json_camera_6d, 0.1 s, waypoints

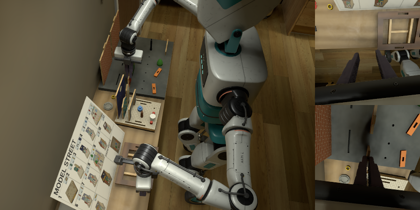R -144 -154 1468, -6 57 82, 99 15 -3, 5. L -53 302 1068, -6 57 82, 3 -82 58, 45. Base. Camera 1207, 6 -57 -82
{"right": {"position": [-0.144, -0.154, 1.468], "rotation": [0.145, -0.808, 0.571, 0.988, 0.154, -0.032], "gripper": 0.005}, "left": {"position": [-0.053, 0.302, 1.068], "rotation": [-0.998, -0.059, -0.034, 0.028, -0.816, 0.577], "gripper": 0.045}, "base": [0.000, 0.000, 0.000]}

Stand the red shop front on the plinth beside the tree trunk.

{"right": {"position": [-0.130, -0.168, 1.430], "rotation": [0.143, -0.801, 0.581, 0.988, 0.153, -0.032], "gripper": 0.000}, "left": {"position": [-0.053, 0.302, 1.068], "rotation": [-0.998, -0.053, -0.035, 0.024, -0.818, 0.575], "gripper": 0.045}, "base": [0.000, 0.000, 0.000]}
